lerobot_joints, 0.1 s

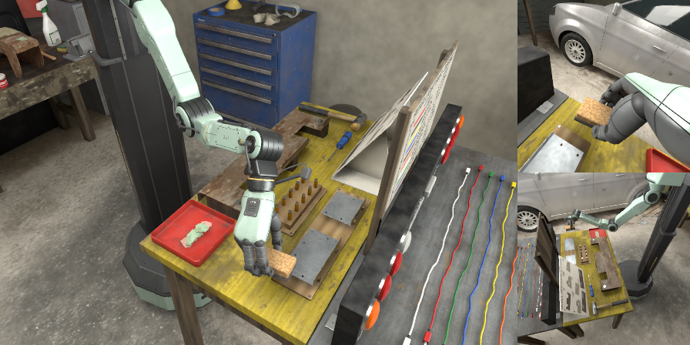R joints 0 34 76 -27 -81 66, 797 -76 930, 23 12 -97, 44 -90 -1, 44, tips 20 23 148, 31 86 150, 8 86 150, -13 51 68. Torso joints 665. Base. Camera 1221 -414 1628, -63 46 -63, 60 80 -1
{"j1.pos": 0.1, "j2.pos": 34.3, "j3.pos": 76.0, "j4.pos": -26.7, "j5.pos": -81.4, "j6.pos": 66.2, "grip.pos": 38, "thumb_x.pos": 19.6, "thumb_y.pos": 23.1, "thumb_z.pos": 148.4, "index_x.pos": 30.6, "index_y.pos": 86.3, "index_z.pos": 149.6, "middle_x.pos": 8.1, "middle_y.pos": 86.4, "middle_z.pos": 149.7, "ring_x.pos": -13.4, "ring_y.pos": 51.3, "ring_z.pos": 67.5, "t1.pos": 665.0, "forward.pos": 0.0, "left.pos": 0.0, "turn_left.pos": 0.0}

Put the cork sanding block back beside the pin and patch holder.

{"j1.pos": 0.4, "j2.pos": 38.9, "j3.pos": 64.4, "j4.pos": -29.7, "j5.pos": -77.0, "j6.pos": 73.6, "grip.pos": 25, "thumb_x.pos": 22.1, "thumb_y.pos": 49.2, "thumb_z.pos": 142.4, "index_x.pos": 29.0, "index_y.pos": 73.4, "index_z.pos": 147.1, "middle_x.pos": 7.8, "middle_y.pos": 73.5, "middle_z.pos": 145.5, "ring_x.pos": -13.4, "ring_y.pos": 50.5, "ring_z.pos": 68.0, "t1.pos": 664.9, "forward.pos": 0.0, "left.pos": 0.0, "turn_left.pos": 0.0}
